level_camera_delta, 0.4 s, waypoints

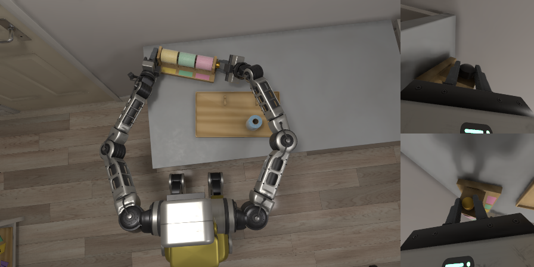R 88 1035 487, -56 68 48, -17 47 -86, 27. L -212 1038 548, 19 26 95, 5 -97 26, 33. Base. Camera 1905, -1 99 16, 100 1 0

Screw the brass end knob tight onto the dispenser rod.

R500499500487501503515 L501499498513501498467 B500500500
